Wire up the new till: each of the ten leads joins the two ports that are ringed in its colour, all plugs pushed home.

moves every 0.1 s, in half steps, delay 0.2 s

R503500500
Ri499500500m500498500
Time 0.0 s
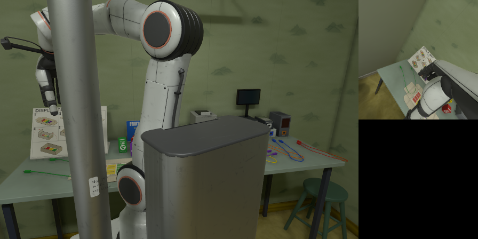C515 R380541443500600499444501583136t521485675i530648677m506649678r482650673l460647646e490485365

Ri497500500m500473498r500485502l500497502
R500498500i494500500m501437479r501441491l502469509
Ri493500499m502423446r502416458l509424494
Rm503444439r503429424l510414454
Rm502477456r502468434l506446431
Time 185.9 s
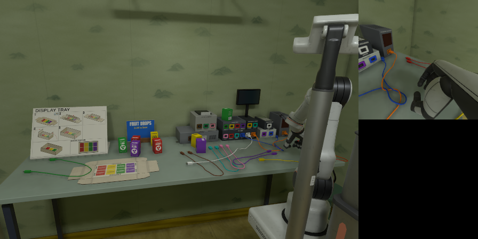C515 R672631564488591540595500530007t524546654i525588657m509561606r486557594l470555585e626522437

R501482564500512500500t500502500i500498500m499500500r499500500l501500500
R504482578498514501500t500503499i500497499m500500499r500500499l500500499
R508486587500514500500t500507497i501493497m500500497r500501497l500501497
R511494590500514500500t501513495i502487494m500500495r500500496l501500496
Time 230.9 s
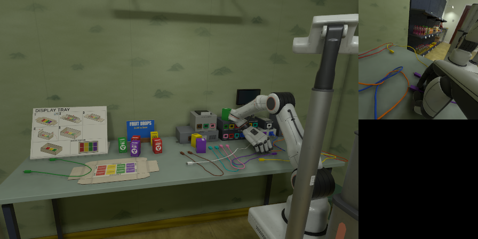C515 R633640570540590516546495411002t526548654i526582657m509561604r486557593l470555584e611545494

Rt499507497i501492495m500500498r500500498l501501499
Rt501517491i504484489m500500496r500500496l501501496
Rt502524488i505477485m500500495r500500496
Ri503479486m500500495r500500496l501501496
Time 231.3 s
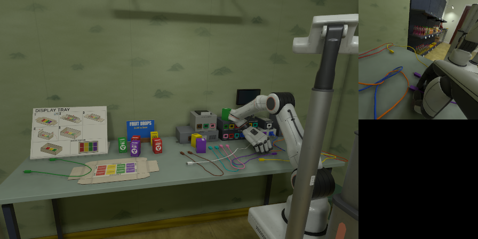C515 R633640569540590515546495411000t526549654i526579656m509561605r486557593l470555584e611545495

Rt502524489i499478486m500500495r500500496l501501496
Rm500500496r500501496
Rm500500496r500501496l500501497
Rm500500496r500501496l500501497
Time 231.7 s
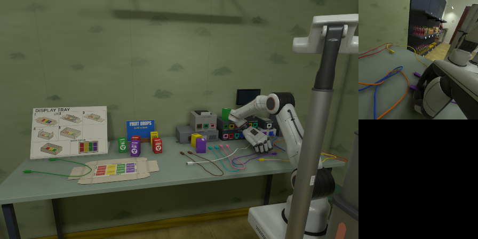C515 R633641569540590515546495411000t526550653i526578656m509562598r486557588l470557579e611545495

hold
R503502498m500501496r500501496l500501497
R506484501500498500500
R509462506500494500500
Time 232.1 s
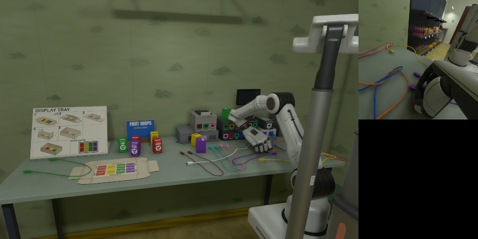C515 R633641569540590515546495411000t526550653i526578656m509562593r486558583l470558575e611545495

R517450519504482502500t502522488i505478486m500502498r499502498l500501499
R527454535505472504500t501518491i503482489m500501497r499502498l500501498
R530464540505466504500t501514493i503486492m500501497r499501497l500501498
R529474538504466502500t500511495i501488494m500501498r500502498
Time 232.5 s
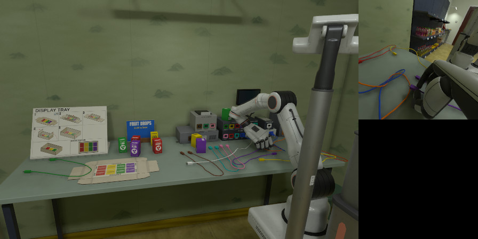C515 R635634572538591519552496415000t526551654i526578656m509563590r486559580l469559573e612542492

R528480537503466500500t502513494i500486492m500501500r500502499
R528486537502464499500t503516492i503483490m500500501r500501500l500500501
R527486535502464499500t503519491i504481489r500500501
R527486535502464499500t503522489i504479487
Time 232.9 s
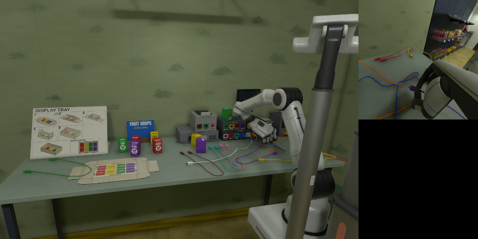C515 R640629581529591529572499430000t525551653i526579656m509565587r486561578l468560571e615538487

R528488537502464499500t503524487i505477485m500500501l501499501
R527492535502464499500
R527494535503464500500
R527496535501464502500t504524487l501500500
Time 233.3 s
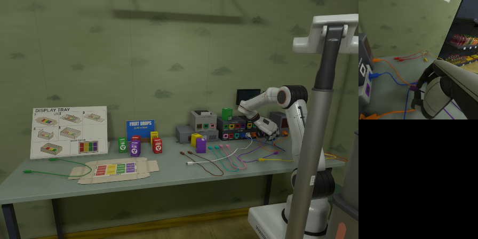C515 R646626590521591536588499452000t525551654i527579657m509564588r486561579l468560572e618535483

R528498537500466500500
R528498537502466499500
R528502537504466495500
R527506535504466492500
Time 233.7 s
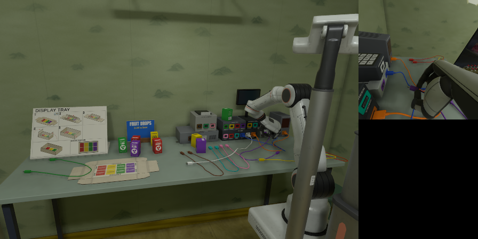C515 R651626599510591539597499477000t525551654i526579657m509564589r486561579l469559572e621533480

R523514533503470485500
R520518530505476481500
R514522525505482481500
R511524524505486484500
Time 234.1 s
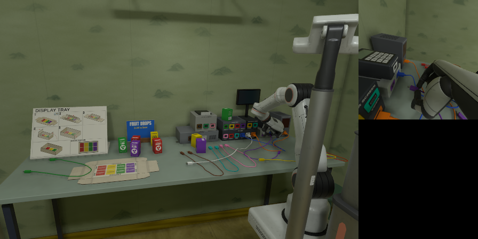C515 R656628607505591542600493501000t525551654i526579657m509564589r486561579l469559572e624533479

R506522521504490489500
R502522519
R500512513500498497500t504522488i504478486
R499502508t504518491i504482489m500500499r499501499l500501499
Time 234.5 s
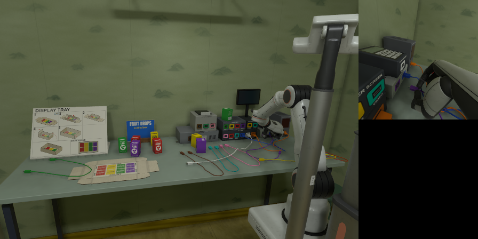C515 R659633613511589545598482513000t525551654i526579657m509564589r486561579l469559572e624535483

Rt503514493i502486492m500501497r499501497l500501498
R498498501503500500500t502510496i502490495m500501498r499501498
Rl501500500
R500498500m500499502r500500501
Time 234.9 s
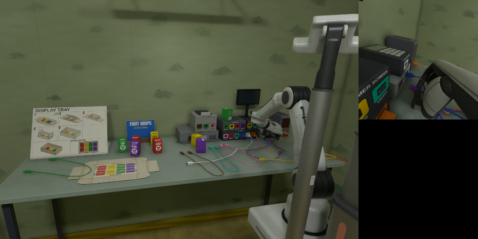C515 R659635615511589545597481514000t526551654i526578656m509565588r485562578l468560571e624537486

hold
hold
R500496507494492499500
R499494516489484498500
R499494518492488499500t501512494i502489494r500500501l501499501
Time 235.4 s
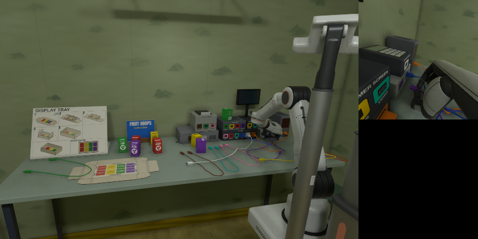C515 R659635615511588546597481513000t526550654i526578656m509564588r486562578l468560571e624537486

R498498517
R497500515t502511495i502490495
R497498512
R499496508
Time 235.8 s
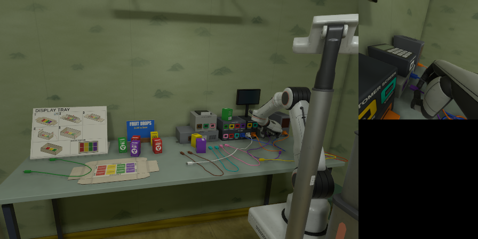C515 R658634619509591541596481522000t526550654i526578656m509564588r486562579l469560572e625538488

R498498507
R499498506
Rt501512494i502489494
R500498503t502515493i503486492
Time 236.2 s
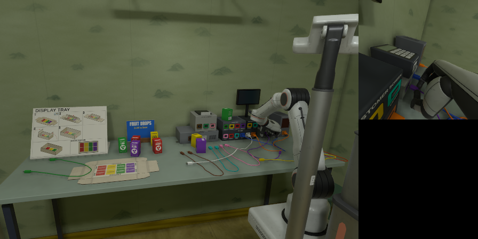C515 R658634621508591542596481522000t527550654i526578656m509564588r486561579l469559572e624540489

Rt502517492i503484491
R500498503500502500500t503520490i504482489
Rt503522488i504480487
Rt504524487i505477486
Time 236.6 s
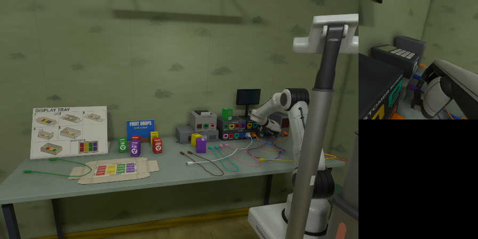C515 R658634622508590542596481522000t526550654i526578656m509564588r486561579l469559572e624540490

R498498501
hold
hold
hold
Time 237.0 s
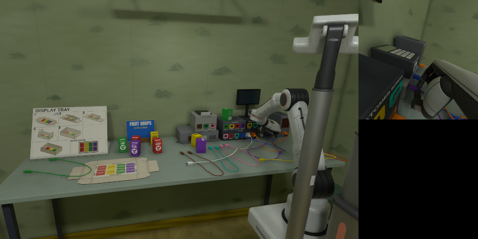C515 R658634622509591542596481521000t526551654i526578657m509564588r486561579l469559572e624540490

hold
R499498506
R499498508
R499498508
R497498510
R496496511500502500500
